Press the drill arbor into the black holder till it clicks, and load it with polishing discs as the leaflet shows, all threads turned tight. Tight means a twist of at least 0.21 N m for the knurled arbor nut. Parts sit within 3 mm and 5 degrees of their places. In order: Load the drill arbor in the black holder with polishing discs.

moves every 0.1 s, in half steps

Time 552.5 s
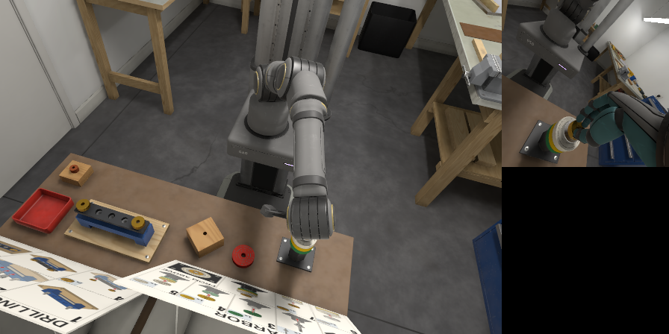C550 R544648333500600498564501577009t511528604i520549605m506550605e533591388

R496522498502640498500
R496522498502640498500i499502501m499500500e497426578
R496522498504640498500t502501500m499500500e504430587
R496522498504640498500e507436593
R494522497502642500500t503500500
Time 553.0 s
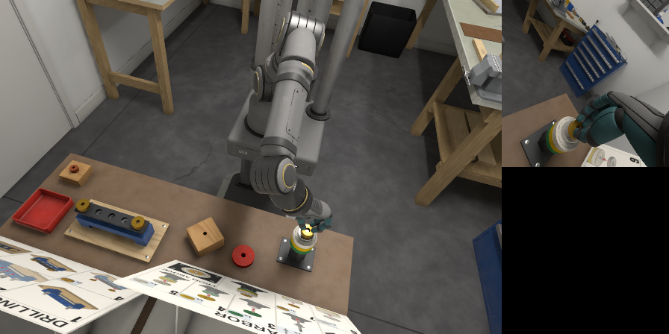C550 R545648333500600499600499490009t512529604i520550605m505550605e532576405

R494522499502642500500t502500501
R494522501502636500500i500501501
R494522501502628500500
R494524503502618500500
R494524503502602500500m501500500
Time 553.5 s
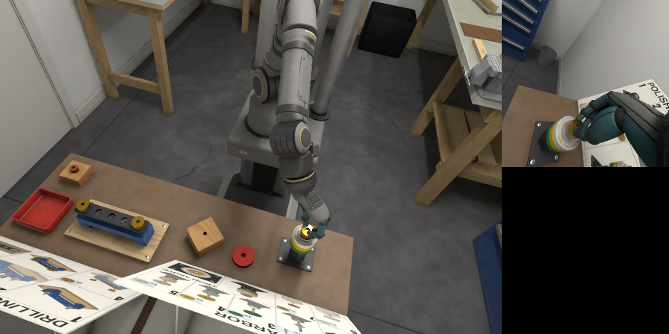C550 R545648333500600500551500414008t514530605i520551606m505550605e531568424

R494524503502586500500t500498500
R494524503502576500500t500497500i500499500
R496524503502574500500
R496524503502580500500t499497500e536504500
R496522503502584500500i499499500e553508494
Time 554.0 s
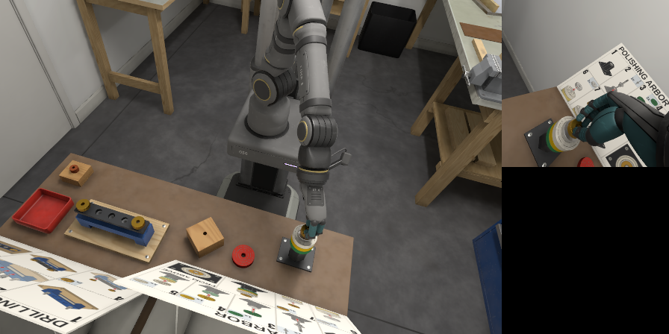C550 R545648333501600499495499400009t514529604i521551605m506550605e533567429

R494522503502590500500t499497501
R494522503504606500500t499497501
R494522503504622500500
R494522503504634500500m499500501
R495522505502640500500t498497501
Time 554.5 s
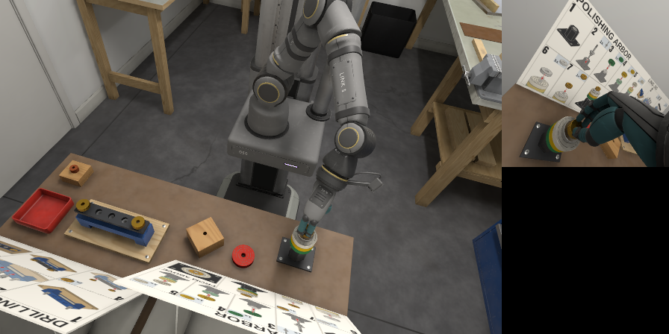C550 R545649333501600499428500431009t514528604i520550605m506550605e550572425

R495522505502640500500
R498522504502640500500t497498501i499500501
R498522502502638500500t497498501
R498522500502638498500m501501501
R498522502502638498500m501501500
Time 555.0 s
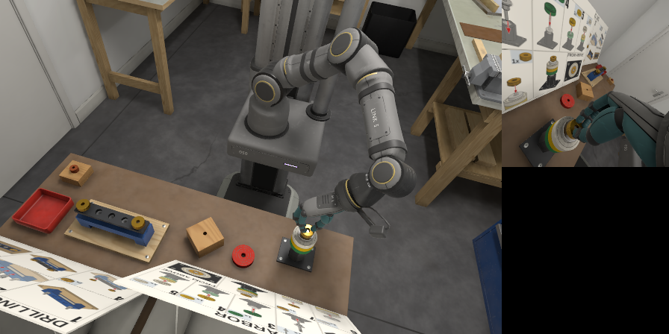C550 R544648333500600499402500522009t512528605i519548606m505550605e564588407

R498522502502630498500i500503500
R498522500502590500500m500501500
R498522500502548500500t501499500i501504500
Ri501505501
Rt502502499m500502502
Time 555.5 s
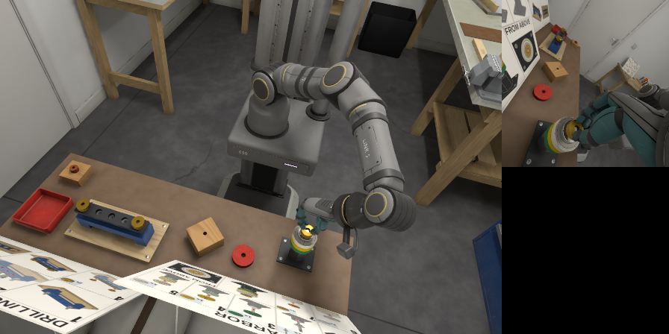C550 R544649333499600499431500573011t510525605i519547604m506549604e561599394

R500520498t502503499i502506502
Rt503503499i502507502m500503502
R500510498500502498500t503504499
R500496498t503505499i502508503
R498490498500474498500m500503503
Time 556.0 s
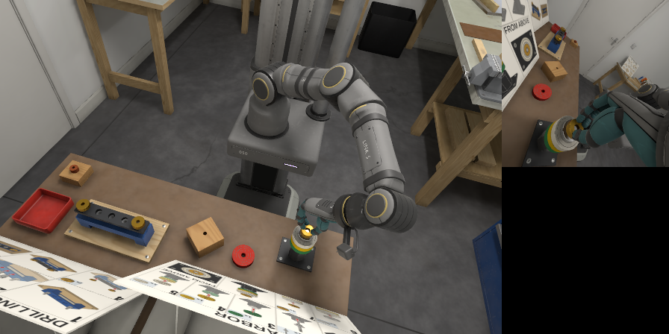C550 R545649333500600500431500573011t512526605i520549605m506550605e560599394

R498490500498432500500t502505499
R496492502498394500500t500501500
R498494504498372500500t499499501i499497499m500498499e524420606
R498498502500364500500i499496499
R498500502500362500500i499496499
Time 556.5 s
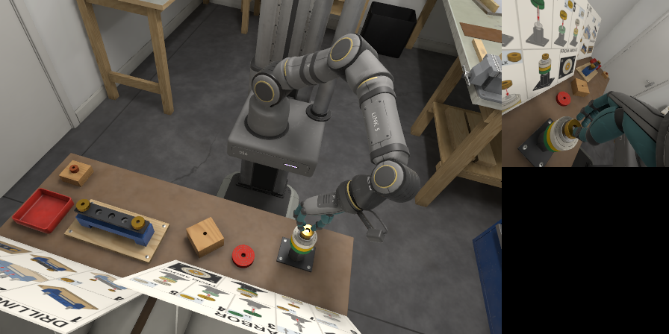C550 R545647333501600500401501514011t513529605i520553606m506551606e564587409

R498500502498362502500m500499499
R498500502498362500500
R498502504498362500500
R498502504500364500500
R500502502500374500500
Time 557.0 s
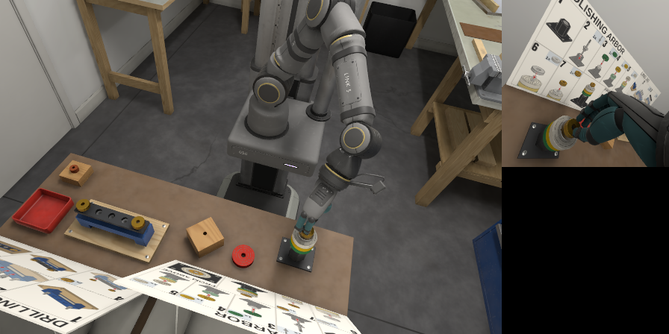C550 R544647333500600500435500424009t513528605i520551606m506550605e547570426

R500502502500388498500
R498502502500402498500
R496500500498412498500
R496498500498420498500
R496498498498424498500
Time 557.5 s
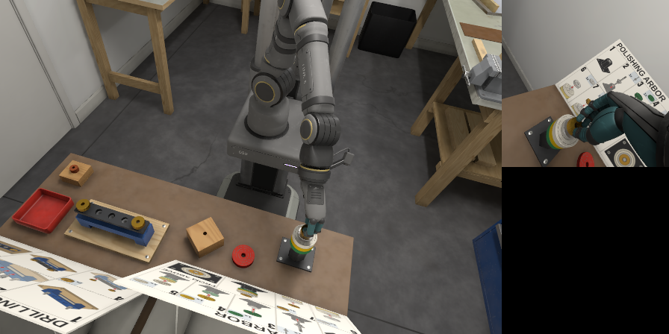C550 R544648334500600501502501400009t513528605i520551606m506550605e532567430

R496498498500426500500
R496498498500416500500
R498498498498404500500
R498496498498390498500
R500498496498378498500
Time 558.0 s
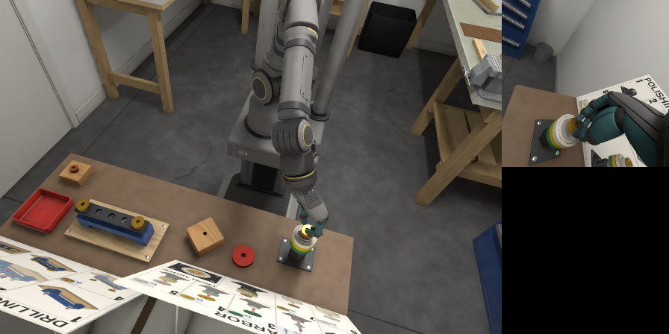C550 R544648334499600501559501419009t513528605i520551606m506550605e533568424

R498498496498370498500
R498500498500364498500
R498500500500362498500
R498502500502362498500
R498502500502362498500e504578400
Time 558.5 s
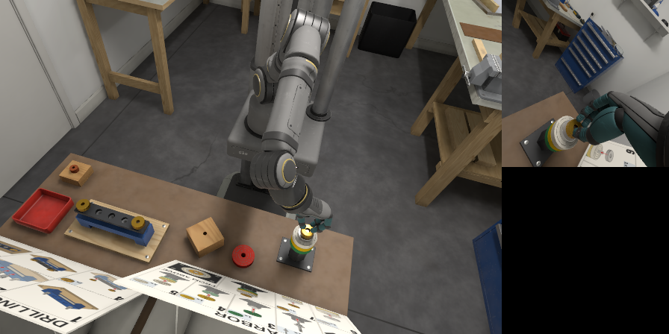C550 R544647333500600499600500502009t513528605i520551606m506550605e534578403

R498502500502364500500
R498502502502364500500
R498502502502364502500
R498504500502380500500e504568452
R498510500500420500500
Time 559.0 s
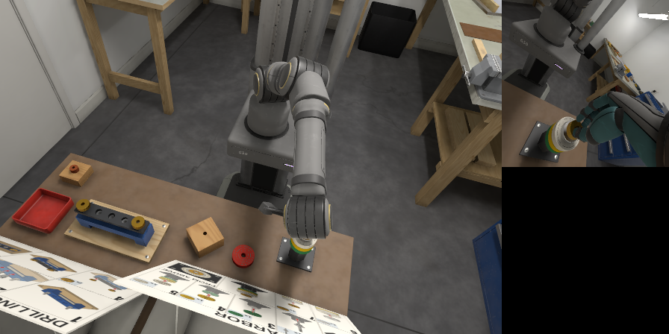C550 R544648333500600500554500584009t513528605i520551606m506550605e536594387

R498516500500462500500
R498520502
R500522500500516502500
R498522500500558500500
R498522498502600500500t500501499
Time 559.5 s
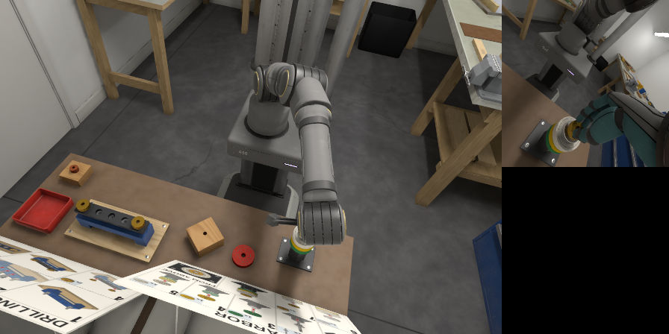C550 R544649333500600499547501588010t512527605i520549605m506550605e535595386

R498522498502626498500t501502499
R497522496502636500500
R497520496502640500500t502504499i500503501
R494520497502642500500
R494520497502642500500t502505499m499501501
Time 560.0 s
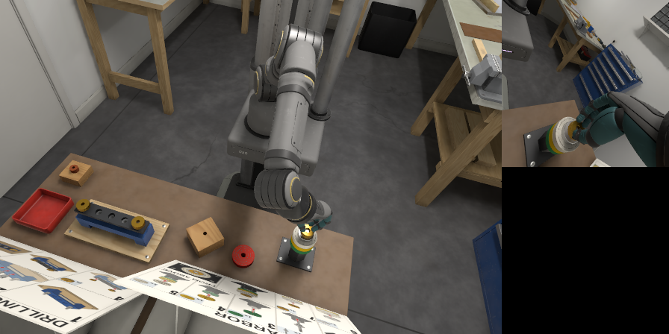C550 R545649333501600499599499516011t512526605i520550605m506550605e531580400

R492520499502642500500t502505499
R492520499502640500500i501502501
R492522499502638500500t502505499
R494522501502630500500
R492522503504624500500t501505499i500502502
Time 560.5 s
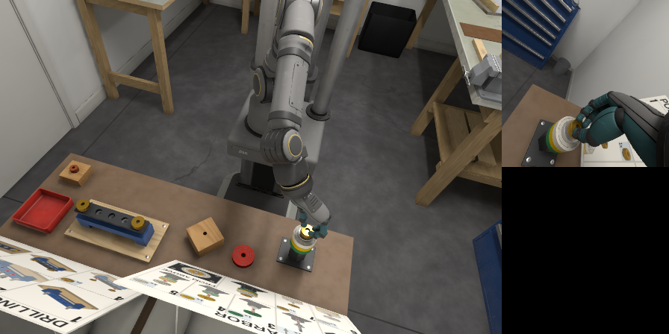C550 R545649333501600499568499427011t513527605i521551605m505550605e531569420

R494522503504608500500i500501502
R494522503504592500500m501501501
R496524502502578500500t499500500m501500501
R496524502502574500500t499497501i499500500m500499500
R496524503504576500500
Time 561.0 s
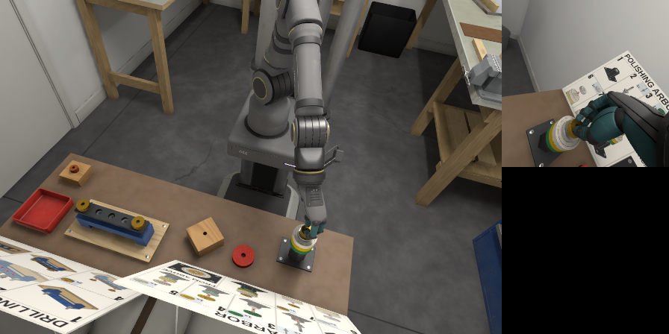C550 R545649333501600499509498400007t513531604i521551606m505550606e531567428

R496524503504580500500i499500500e543506493
R496524503504584500500i499500500
R496524503504598502500t499498500m501500500
R494522503504616500500t499497500
R494522503504630500500m501501500
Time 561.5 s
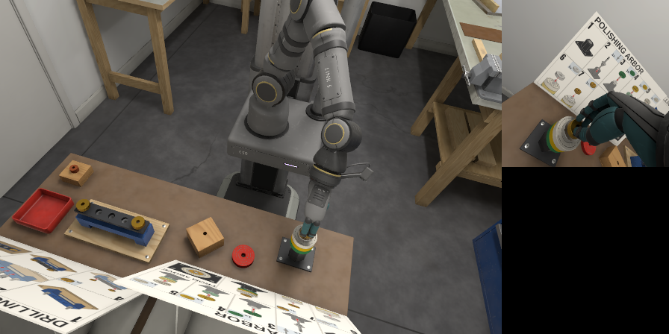C550 R545649333501600499449499414008t513529604i520551606m506549605e542569426

R496522503502638500500i499500500
R495522505502640500500i499500500
R497522506502640500500t499498501
R497522506502640498500m500502500
R498522504502640498500
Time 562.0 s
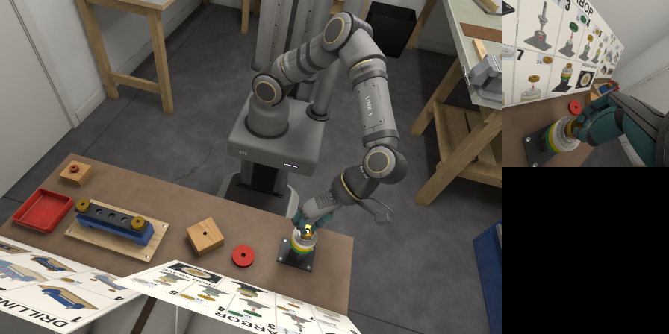C550 R545649333500600498400500495009t514529604i520550605m506550605e561582413

R498522502502638498500m499501501
R498522502504636498500i500501500
R498522502504606498500
R500522502504564498500
Rt498498500
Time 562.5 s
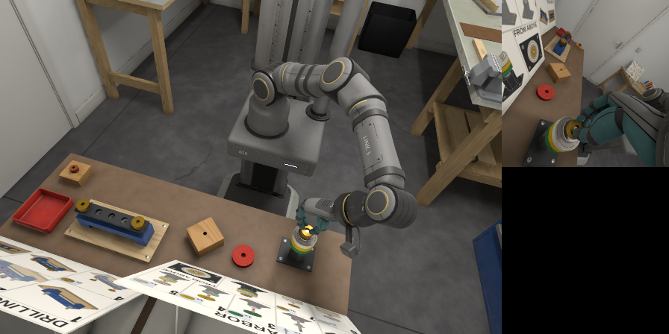C550 R544649333500600499429501571010t513528605i519550605m505550605e560597395

Ri500501501
R500522500i501502501
Rt499500501
R500518498m501501501
R500504498
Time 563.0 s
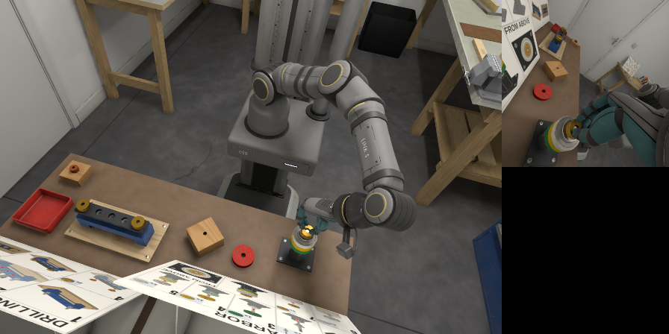C550 R544649333500600499431501573010t513528605i520550605m505550605e559598394

R498492500502488500500
R498490500500448500500t498500500i500503500
R498492502500404500500t498499500i500501500
R500494502498374500500t500500499i500499500
R498498502500360502500e503412611
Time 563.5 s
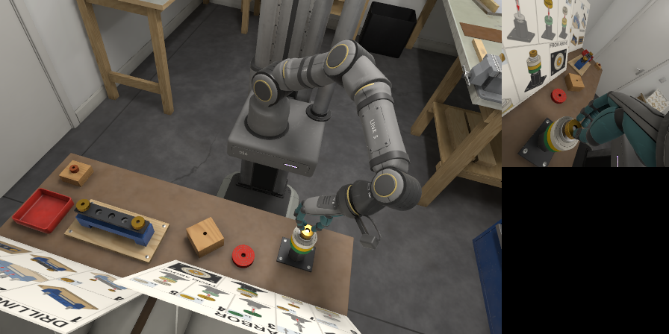C550 R545648333501600500404501529011t512528604i520551606m506551606e562590403

R498498502498358502500
R498500504500356502500t501500500m499500499
R498500504500356500500
R498502502500356500500
R500502502500358498500
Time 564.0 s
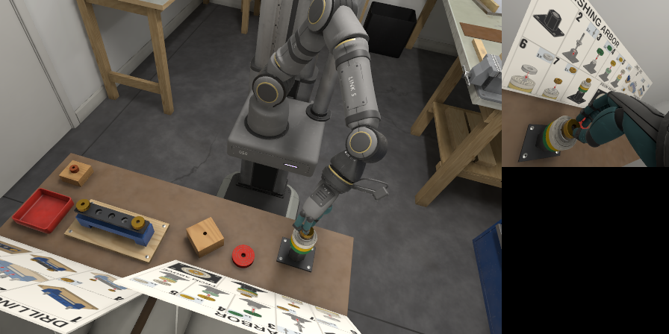C550 R544647333499600500426500432010t513528604i520551606m505551605e551572423

R500502502498364498500
R500500502498382498500
R498500502498402498500
R498498502498416498500
R496498500498424498500
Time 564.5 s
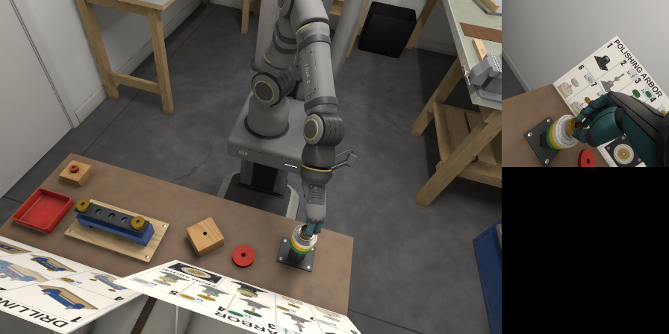C550 R545648334500600501496501400010t513528604i520551606m505551605e533567429

R494498499498426500500
R494498497498426500500
R496498498500426500500
R498498498500412500500
R500498498500390498500
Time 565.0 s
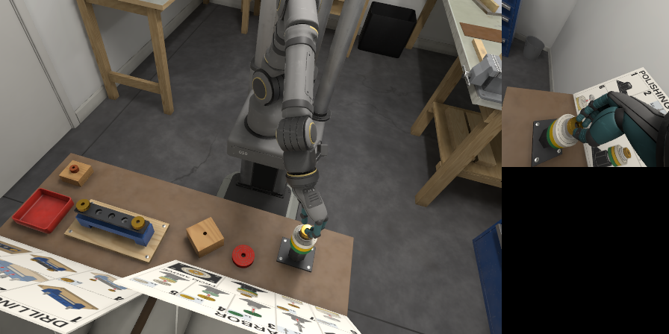C550 R544648334499600501549501413010t513528604i520551606m505551605e532567426

R498498496498370498500
R498498496498360496500
R498504498498386496500
R498514500500428498500
R498522502
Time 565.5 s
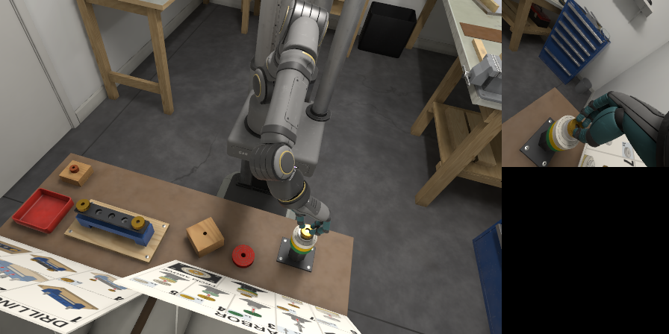C550 R544649333500600500596500472010t513528604i520551606m505551605e533574409

R498524502500492500500
R498522502500526500500
R496522502502568500500i500501500
R496522502502606502500
R496520502504626502500
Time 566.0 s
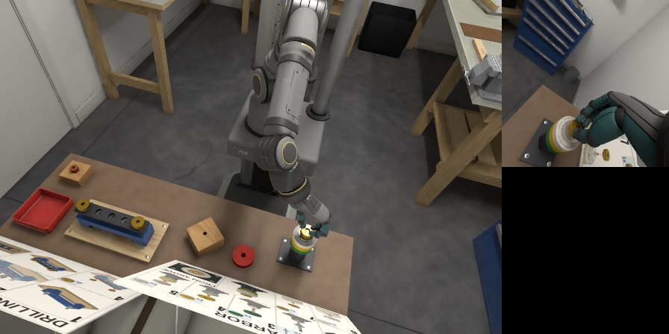C550 R545649333501600499580499440010t512527604i520549604m505551604e533571414

R494520503504624502500i500503501m501500501
R494520503504610500500t501501500e505484559
R494520503502596500500i500503502e517492540
R496522503502588500500e531498528
R496522503502586500500m500500502e552504520
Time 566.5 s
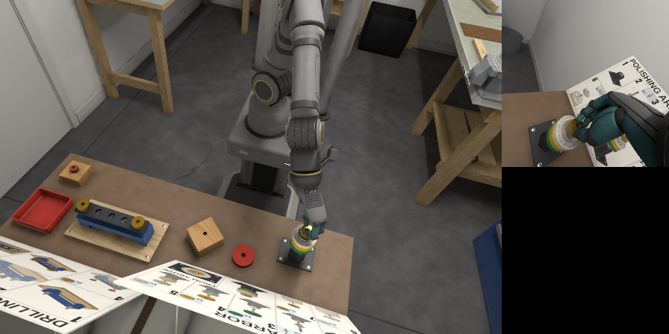C550 R545649333501600499518499402009t513528604i520550605m506550605e534567427

R496522503502584500500
R496522503504590502500t499500500
R496520503504604502500t499501500i500504502
R498520504504618502500m500502502
R498520504502626500500t499502500i500505502m500503502
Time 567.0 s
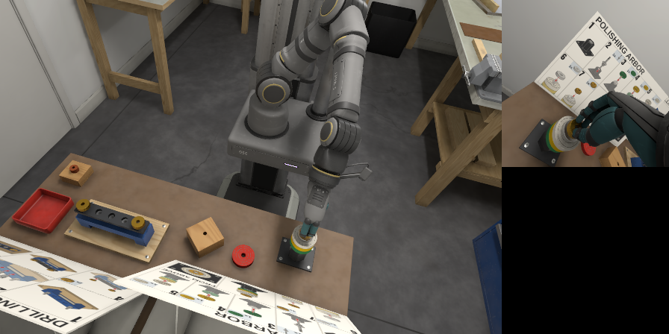C550 R545649333501600499449500414008t513528605i520548605m505548605e559574431

R498520504502612500500
R498520504502580500500i500506502m500504502
R496520503502544500500
Ri501506501
Ri501507501
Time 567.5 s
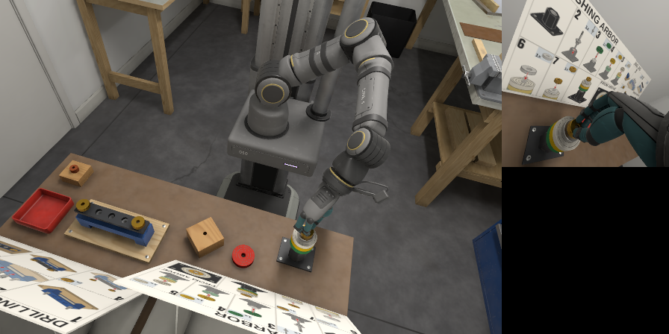C550 R545649333500600498417499444008t512528605i520549605m505549605e575588427

Rm500504501
R496520503m500505502
Rt501501499
Ri501507501
R496520503502508500500
R496520503502514500500i501507502
R496520503502516498500
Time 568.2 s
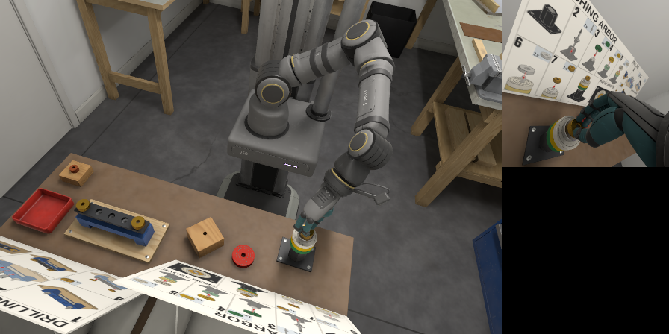C550 R545649333499600498415499447009t512528604i520550604m505551604e576589426

R494518503502512498500
Rm500504503
Rt501501500
hold
Ri500508503
Rt502501501
hold
R494522503502508498500t501500500m500504503
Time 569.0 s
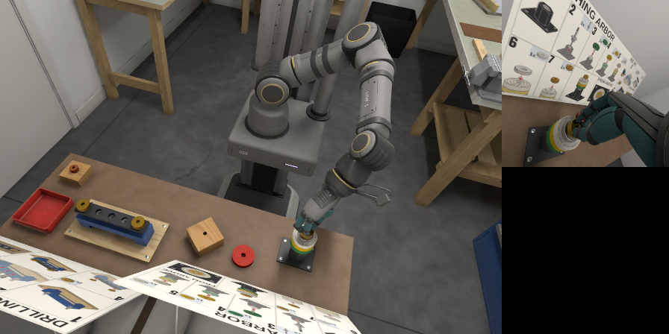C550 R545649333500600498414499450009t513529605i520549606m505551605e577590426

R494522503504518498500i501509502
R494524503504536498500
R494524503504562498500i501510502
R496524503502574498500t500501500
R495524505502562498500
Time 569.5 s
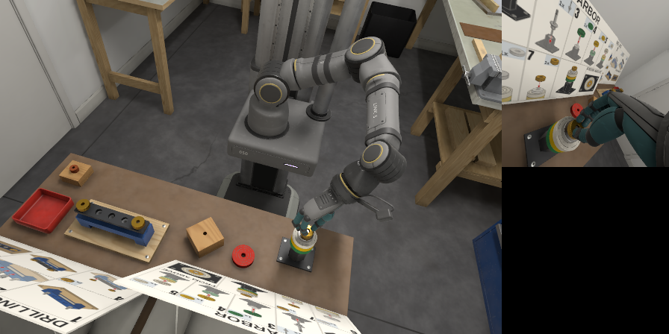C550 R545649332499600499402499480010t513528605i520549605m506551605e579596420

R495524505502538498500i501510502
R497524506502518498500i501510502
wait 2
Rm499502502
Rt501502499
Rt501501499i501511501m499503502
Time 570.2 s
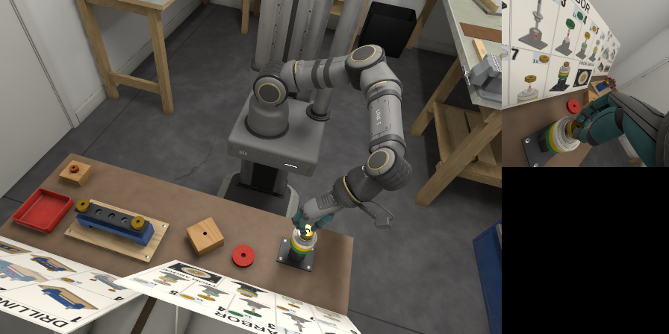C550 R545649332499600499400499491011t512528605i520550606m505552605e579599416

R497510506t502495499i501518500m499509502
R499492506t502487499i501525499m499517501
R500486504500480496500t501482500i500521499m499523502
R498486504498452498500t500487500i499503499m499524501
R498492500500428498500t499495500i499495500m500505499e489452559
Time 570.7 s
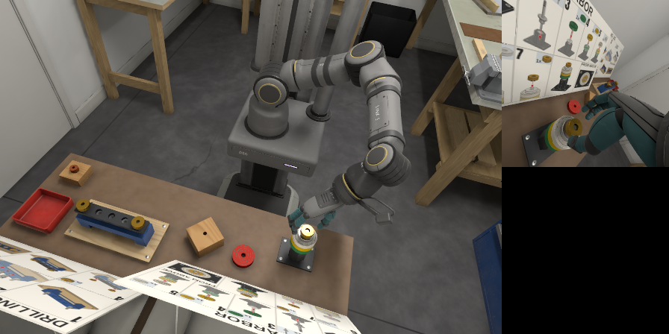C550 R545648333500600500402500481048t514512604i520574605m504573606e578596419

R498496500500418500500i500493501m501495499
R498498498509432507500t499501501m501492500
R498500498518456514500i500498500
R500504496527476523500m500498500
R503504494533486528500
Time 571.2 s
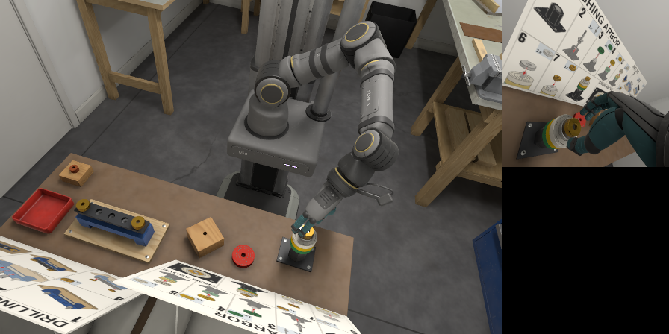C550 R545647333493599508419499442042t513512605i520566605m505567606e576590424

R503504494535486530500
R503504494535488530500
R500504496535486530500
R500504496535488530500
R502504496535486528500
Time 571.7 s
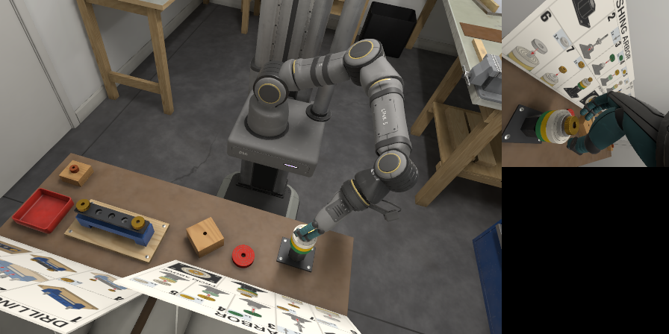C550 R545648333470590530425497434042t513512605i520566605m505567606e578597416

R502506496535486528500
R502506496535486528500
R502510496533486530500t500501499i500499500m500498499
R500520496527490525500t500503499
R500532498522492519500t501515497i499493499m500493498
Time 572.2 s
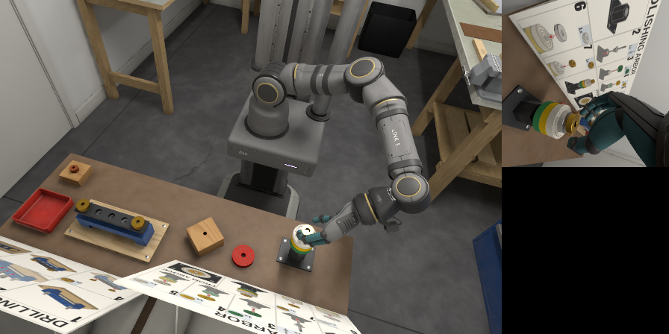C550 R545649333449573546432499426039t513514604i520566605m505565605e579604409

R498530500513496512500t500502500i500497500m500498500
Rt501512498i500493499m500494499
Rt500495501i501501500m500501501
Rt500496501m500500501
Ri500502501m500497501
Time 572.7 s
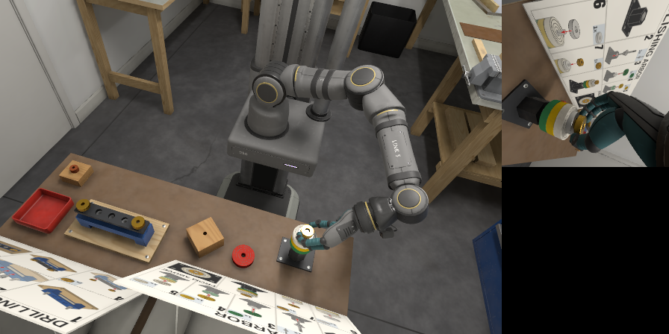C550 R545653333444567549434499425031t513518604i520562605m505562605e579608408

hold
Rm500495500
Rt500501500i500499500m500499500
Rt501513498i499493499m500495498
Rt502528492i499486497m500488495
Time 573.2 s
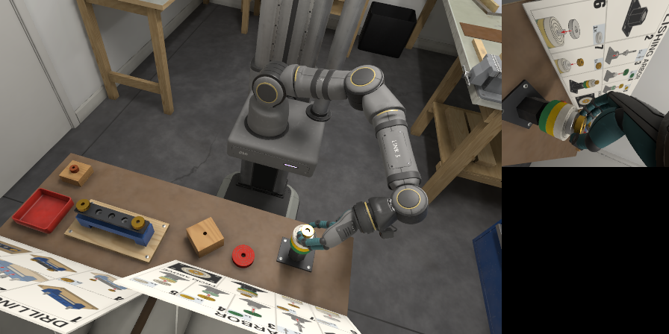C550 R545653333444567549434499425026t513521604i519561605m505558605e579608408

Rt503533486i498483495m499484493
Rm499484493
R500500496500510500500t504533484i499484495m499483492
R498500496502524498500
R497500494502536498500
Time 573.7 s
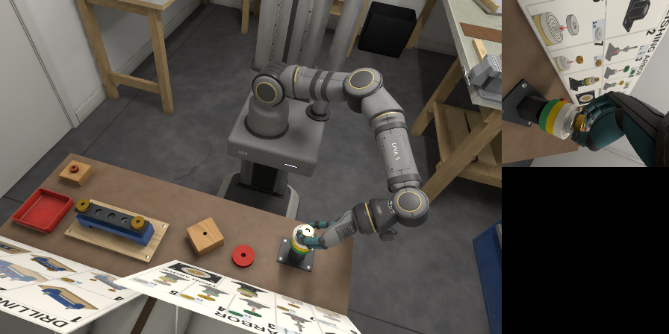C550 R545653333448567553428499430021t512523604i520559605m505556605e579609406

R497500494502540498500
R497502494500540498500
R495502495500540498500
R494502497500532498500
R496502498502524498500
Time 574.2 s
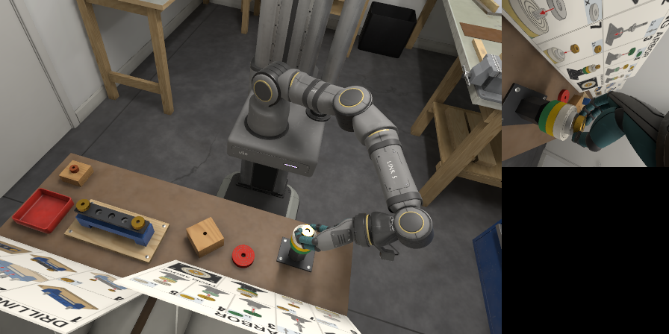C550 R545653332463568564413499451021t511522604i520558604m505555604e572614395

R496502498502514498500t507534483
hold
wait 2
Rt507530487i498488497m500487495
Rt503514496i499495499m500494498
Rt500499500i500501500m500501500
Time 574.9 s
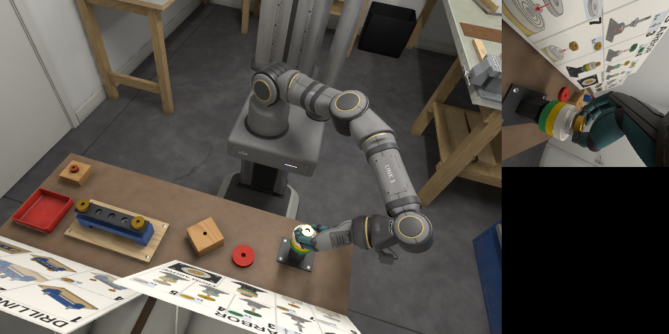C550 R545653332466567566411499454022t511522604i520558604m505556604e569615392

Rt500499500
Rt500499500i500503500m500501500
Rt500499500m500502500
Rt501496500i501505501m500504500
Rt502491500i501510501m500509501
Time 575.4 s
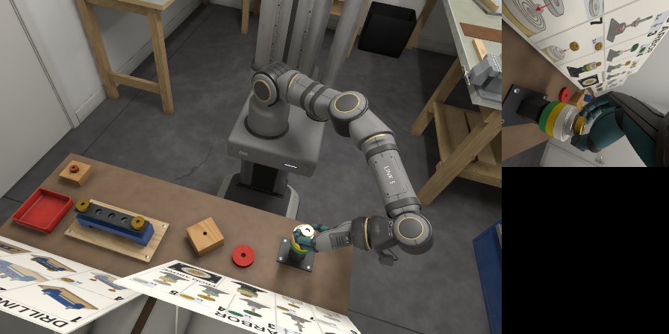C550 R545653332466567566411500455029t510518604i520561604m505559604e569616392

Rt502493500i500511501m500506501
Rt502497500i500505500
R498498502t501500500i500499500m501501500
R498488502i500496500
R498472502i500496500
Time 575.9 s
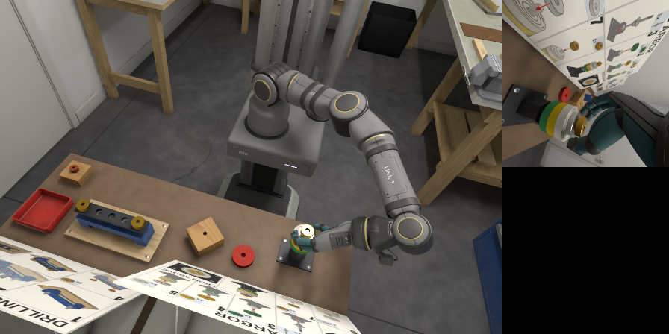C550 R545653332467567566411500455042t512512604i520568605m505565605e569615392

R497450506496500498500
R497430512491502495500t500498500i500501500m500502500
R495420526479500491500t500493500i500507500m500508500e524436551
R491420537469500486500t500487500i500513500m500513500e531420578
R490424547464500482500t500488500i500512500m500512500e531412596
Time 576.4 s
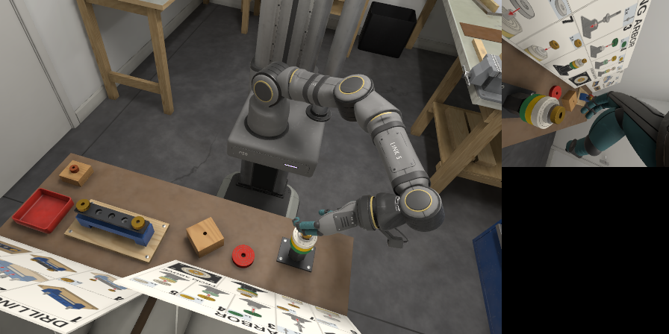C550 R544640335470575559411500455054t512506605i520573606m506573605e572606399

R488428551462500481500
R489440543468500484500
R492456533475500487500
R494472519485500492500
R497484512
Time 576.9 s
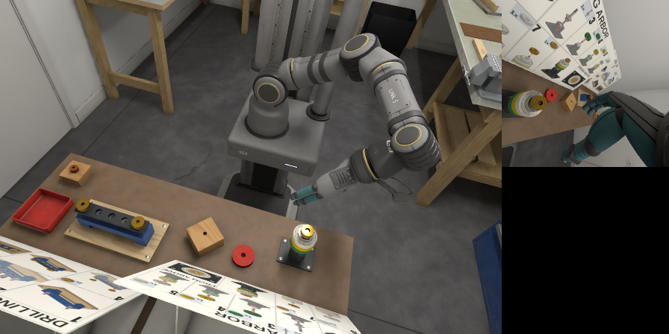C550 R543629343479589541411500455069t512498604i520580605m506580605e574591416

R497492506496500498500
R498496502
hold
hold
hold
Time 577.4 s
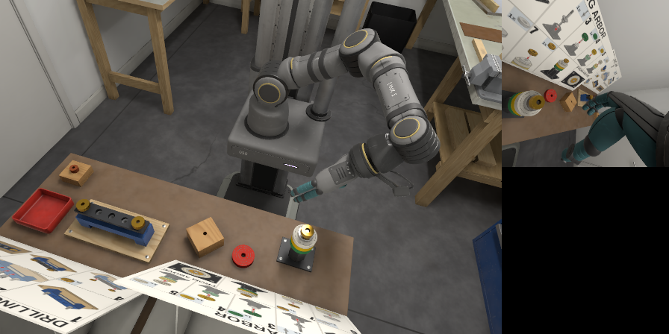C550 R543628344480590540411500455069t512498604i520580605m506580605e573590417

hold
hold
hold
hold
hold
